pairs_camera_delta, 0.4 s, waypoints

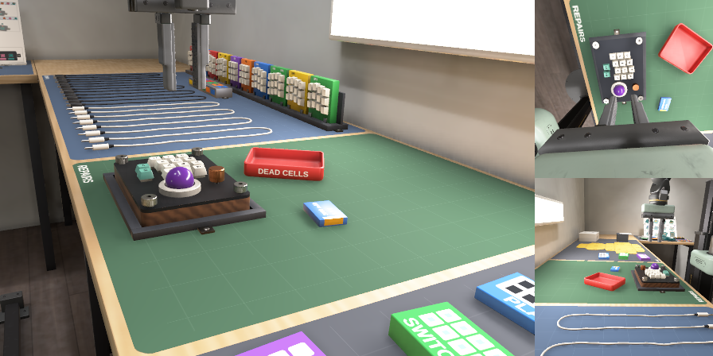R -97 -117 549, -3 94 33, 90 -12 43, 25. Base. Camera 235, 3 -94 -34

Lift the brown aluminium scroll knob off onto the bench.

position x=+33 y=+93 z=+34 rotation rx=+0.1 ry=-0.2 rz=-0.1 | base forward=+0 left=+0 turn_left=+0.0
